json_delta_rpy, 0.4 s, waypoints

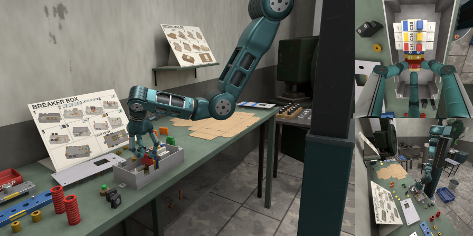R 447 240 74, 1 -7 -100, -83 55 -5, 23, tips 0 -23 153, 23 13 153, -9 5 147. Base. Camera -150 811 433, 58 -77 -27, -81 -59 -6

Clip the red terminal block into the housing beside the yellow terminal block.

{"arm": {"position": {"x": -0.2, "y": -1.6, "z": -15.2}, "grip": 0.06, "thumb": {"thumb_x": 0.0, "thumb_y": 11.1, "thumb_z": -4.6}, "index": {"index_x": -16.0, "index_y": -6.0, "index_z": -6.0}, "middle": {"middle_x": 0.2, "middle_y": 0.2, "middle_z": 0.0}}}
